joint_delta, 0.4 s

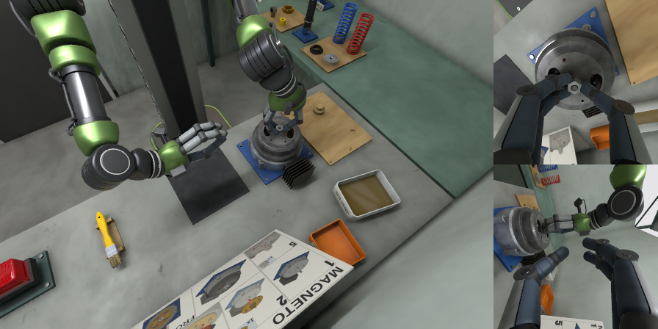R joints 11 25 43 51 -85 -110, 572 -87 204, 4 100 4, 6 -5 100, 20, tips 0 -19 145, 12 18 147, -12 19 147. L joints -21 19 66 -39 -77 -98, 581 99 118, -1 -1 -100, 58 82 -1, 10, tips 0 14 145, 12 -14 146, -12 -13 147. Torso joints 822. Base. Camera 884 -219 665, -40 28 -87, 54 84 1

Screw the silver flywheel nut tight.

R500498503500499501499t500500500i500500500m500500500 L523439587603691162490t500489495i500508497m500510496 B500500500
